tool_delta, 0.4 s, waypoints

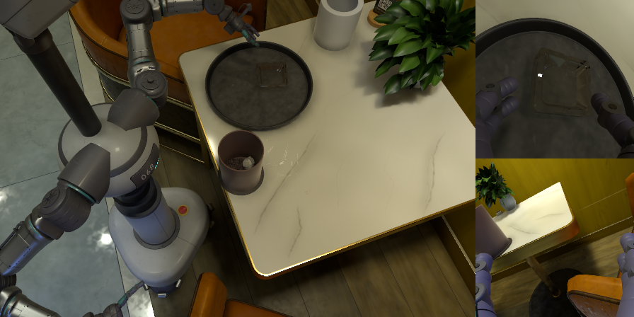R -219 995 120, 94 7 35, 30 38 -88, 83, tips 0 -50 96, 8 49 97, -8 49 97. L 48 975 898, 74 63 -25, 2 -40 -92, 50, tips 0 31 96, 8 -30 97, -8 -30 97. Camera 1855, -1 89 45, 100 1 0

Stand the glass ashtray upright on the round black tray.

done
